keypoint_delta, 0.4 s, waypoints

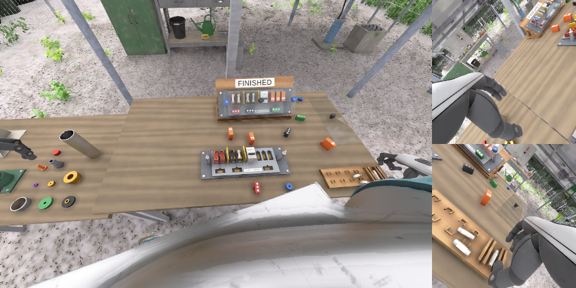R 657 533 216, -1 100 3, -7 -3 100, 29, tips 16 17 107, 16 77 108, 6 44 74. L -487 323 134, 0 100 1, -21 1 -98, 66, tips 15 -6 124, 21 -88 125, 4 -87 125. Base. Head -18 57. Camera 586, 0 84 55, 100 0 0

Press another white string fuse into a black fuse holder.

R503520500500500504504500496t500501500i500500500m500500500 L499501499499500496501500505t500500500i500500500m500500500 B500500500
